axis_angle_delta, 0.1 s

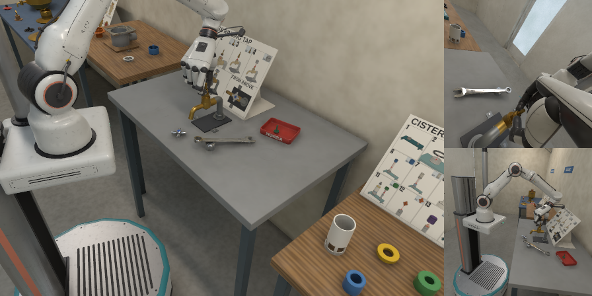R 536 144 981, -2 -5 -100, -65 -76 5, 2, tips 23 47 154, 26 78 157, 9 62 90, -14 59 81, -31 59 73. Base. Camera 223 -875 1570, 28 73 -62, 94 -33 4

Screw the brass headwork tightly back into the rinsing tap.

position: 0.0 0.2 -0.1; rotation: 0.02 0.02 -1.00 24.0; gripper: 0.0; thumb: 0.3 0.9 -0.4; index: 0.1 -0.9 -0.4; middle: 0.0 0.2 -0.2; ring: 0.0 0.1 0.0; little: 0.0 0.1 -0.1
base: 0.0 0.0 0.0
